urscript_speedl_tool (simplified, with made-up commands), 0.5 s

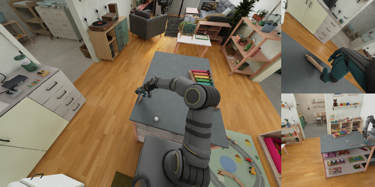R -3 635 457, 1 100 0, -90 1 43, 14, tips 14 21 90, 14 58 91, 5 36 63. Base. Head 15 52. Camera 663, 0 80 60, 100 0 0

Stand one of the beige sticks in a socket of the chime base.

speedl(in_tool([0.019, -0.007, 0.019, -0.01, 0.01, -0.02]), a=5)
rq_move(210)
set_thumb([0.000, 0.000, 0.000])
set_index([0.000, 0.000, 0.000])
set_middle([0.000, 0.000, 0.000])
set_base([0.000, 0.000, 0.000])
set_head([0.00, 0.00])
